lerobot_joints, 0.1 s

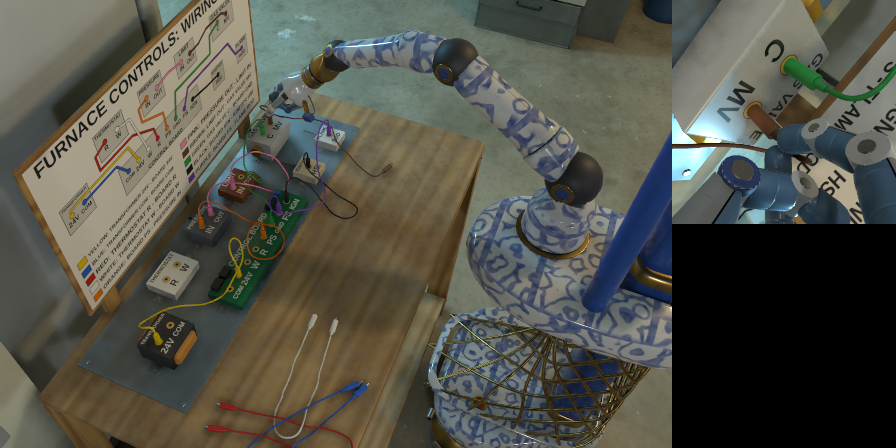R joints 13 58 -1 60 47 32 -64, 813 -84 941, 65 23 -73, 70 18 69, 13, tips 0 28 102, 8 -1 141, -7 0 141. Torso joints 538. Base. Camera 132 1041 2071, 26 -58 -77, -91 -41 1
{"j1.pos": 13.4, "j2.pos": 58.0, "j3.pos": -0.5, "j4.pos": 60.4, "j5.pos": 46.8, "j6.pos": 32.0, "j7.pos": -63.8, "grip.pos": 9, "thumb_x.pos": 0.0, "thumb_y.pos": 28.0, "thumb_z.pos": 101.5, "index_x.pos": 7.8, "index_y.pos": -0.6, "index_z.pos": 140.9, "middle_x.pos": -7.2, "middle_y.pos": -0.4, "middle_z.pos": 140.6, "t1.pos": 537.5, "forward.pos": 0.0, "left.pos": 0.0, "turn_left.pos": 0.0}

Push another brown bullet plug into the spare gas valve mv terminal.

{"j1.pos": 13.4, "j2.pos": 57.9, "j3.pos": -0.5, "j4.pos": 60.5, "j5.pos": 46.8, "j6.pos": 32.0, "j7.pos": -63.8, "grip.pos": 19, "thumb_x.pos": 0.0, "thumb_y.pos": 27.8, "thumb_z.pos": 101.5, "index_x.pos": 18.5, "index_y.pos": 6.7, "index_z.pos": 143.7, "middle_x.pos": -17.9, "middle_y.pos": 6.9, "middle_z.pos": 143.4, "t1.pos": 537.7, "forward.pos": 0.0, "left.pos": -0.2, "turn_left.pos": 0.0}
